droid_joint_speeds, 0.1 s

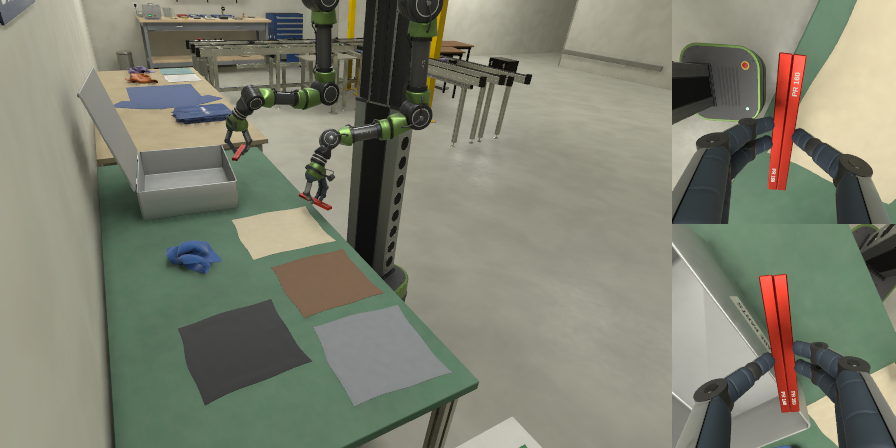R joints 15 -11 110 -26 -68 -137, 422 -358 172, 0 1 -100, -58 82 1, 18, tips 0 -18 145, 12 17 146, -12 17 146. L joints -37 -12 94 -28 -50 -133, 387 42 73, 0 0 -100, 100 -3 0, 18, tips 0 17 145, 12 -18 146, -12 -18 146. Torso joints 816. Base. Camera 1463 994 817, -68 -53 -51, -64 77 4

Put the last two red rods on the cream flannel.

[0.02, 0.00, 0.00, 0.01, 0.01, -0.02, 0.98, 0.000, 0.000, 0.000, 0.000, 0.000, 0.000, 0.000, 0.000, 0.000, -0.02, 0.00, 0.00, -0.02, -0.01, 0.02, 0.97, 0.000, 0.000, 0.000, 0.000, 0.000, 0.000, 0.000, 0.000, 0.000, 0.000, 0.013, 0.022, -0.04]
